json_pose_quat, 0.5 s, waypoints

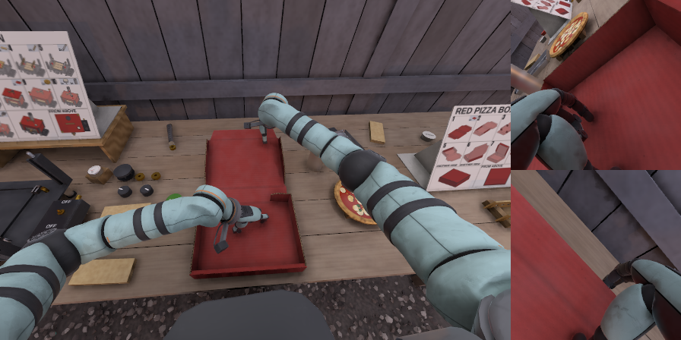R 692 -127 59, -3 0 -100, 100 -7 -3, 59, tips 13 5 94, 14 70 95, 6 84 106. L 359 -38 8, 0 0 -100, -28 96 0, 40, tips 13 -3 98, 13 -76 98, 5 -37 63. Base. Head -8 44. Camera 135 -11 551, 62 -10 -78, -14 -99 2
{"right": {"position": [0.692, -0.127, 0.059], "rotation": [0.010, -0.733, -0.680, 0.011], "gripper": 0.059, "thumb": [0.013, 0.005, 0.094], "index": [0.014, 0.070, 0.095], "middle": [0.006, 0.084, 0.106]}, "left": {"position": [0.359, -0.038, 0.008], "rotation": [0.003, -0.140, 0.990, 0.001], "gripper": 0.040, "thumb": [0.013, -0.003, 0.098], "index": [0.013, -0.076, 0.098], "middle": [0.005, -0.037, 0.063]}, "base": [0.000, 0.000, 0.000], "head": [-0.138, 0.769]}

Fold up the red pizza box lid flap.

{"right": {"position": [0.680, -0.127, 0.064], "rotation": [-0.099, -0.727, -0.674, -0.090], "thumb": [0.013, 0.006, 0.094], "index": [0.013, 0.071, 0.095], "middle": [0.007, 0.083, 0.106]}, "left": {"position": [0.359, -0.037, 0.003], "rotation": [0.002, -0.139, 0.990, 0.000], "gripper": 0.041, "thumb": [0.013, -0.002, 0.098], "index": [0.013, -0.075, 0.099]}}
